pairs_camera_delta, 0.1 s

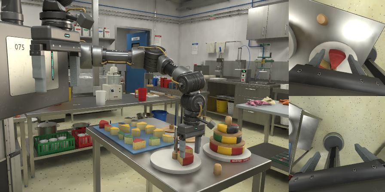R -192 -28 525, -2 99 16, -29 14 -95, 110. L 184 229 934, -2 99 15, -81 7 -58, 73. Base. Camera 439, 2 -99 -15

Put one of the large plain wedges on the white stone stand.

R: position x=+0 y=+0 z=+0 | L: position x=+9 y=-45 z=+25 rotation rx=+0.6 ry=-7.4 rz=-1.0 | base forward=+0 left=+0 turn_left=+0.0
